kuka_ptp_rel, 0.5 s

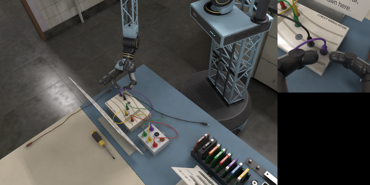R joints 14 52 11 120 121 41 -87, 730 125 75, 52 60 -61, 75 -66 0, 18, tips 0 -22 158, 30 124 157, 0 20 160, -30 125 157. Torso joints 577. Base. Camera 817 1086 1157, -12 -63 -77, -93 34 -13

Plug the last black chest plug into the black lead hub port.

PTP_REL {A1 2.03, A2 -3.01, A3 1.20, A4 1.85, A5 -3.73, A6 -3.37, A7 7.96}
